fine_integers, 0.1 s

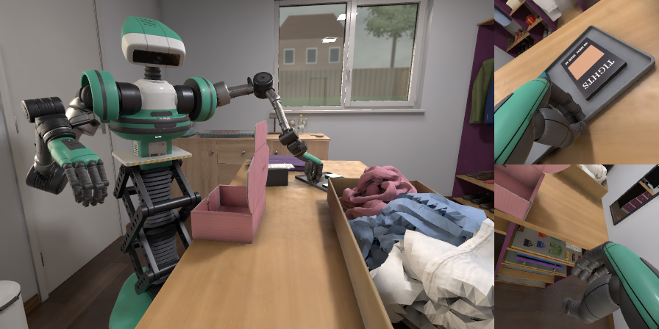R 460 -341 937, 3 -1 -100, 93 35 2, 36, tips 14 21 124, 21 72 125, 4 73 125, -12 73 122, -27 75 109. L 493 463 818, 1 1 -100, -48 -88 -1, 0, tips 16 -39 124, 20 -53 125, 5 -52 124, -13 -49 121, -27 -50 109. Base. Camera 1120 -455 1131, -73 65 -21, 66 75 -1
45964,-34126,93729,17697,25639,147,3607,1446,2120,12413,2068,7198,12519,435,7256,12520,-1244,7253,12185,-2744,7512,10898,49328,46294,81784,-30352,7677,-124,0,1562,-3891,12385,1975,-5287,12475,460,-5155,12411,-1252,-4889,12113,-2729,-5036,10921,0,0,0

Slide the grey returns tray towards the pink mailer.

45997,-34094,93722,17698,25641,143,3618,1448,2096,12404,2071,7257,12529,432,7309,12524,-1247,7311,12186,-2750,7495,10898,48497,45051,81449,-30474,7507,16,0,1569,-6091,11388,1965,-4056,11950,396,-4648,12199,-1180,-4596,11991,-2725,-5032,10921,-10,-27,0
